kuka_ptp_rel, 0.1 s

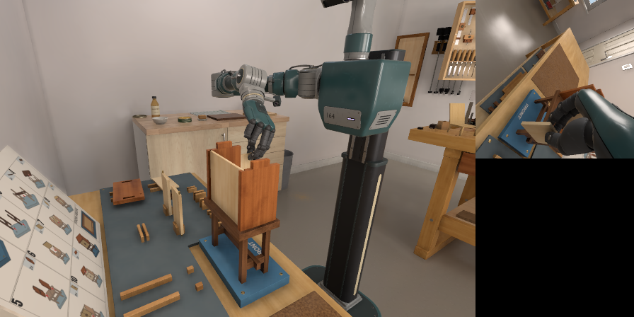R joints 86 48 -83 129 76 -55 -13, 436 6 221, 37 0 -93, 1 100 0, 2, tips 15 38 125, 23 56 125, 6 54 126, -10 42 57, -22 41 52. Torso joints 683. Base. Camera 788 511 418, -49 -81 -32, -86 52 2

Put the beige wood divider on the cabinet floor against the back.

PTP_REL {A1 0.57, A2 -4.35, A3 0.07, A4 -1.90, A5 -1.30, A6 -1.09, A7 2.71}
GRIP(0.0)
